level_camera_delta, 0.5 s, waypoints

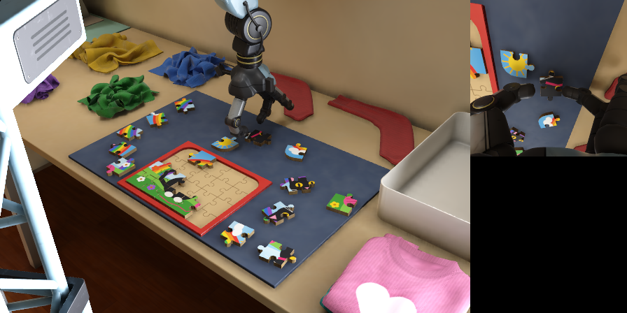R 13 715 1175, 1 100 1, 63 -1 78, 47, tips 0 -36 158, 30 125 157, 0 34 160, -30 125 157. Camera 1520, -2 56 83, 100 4 0

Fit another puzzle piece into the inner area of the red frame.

R507503504501495500501t500500500i500501500m500500500r500500500
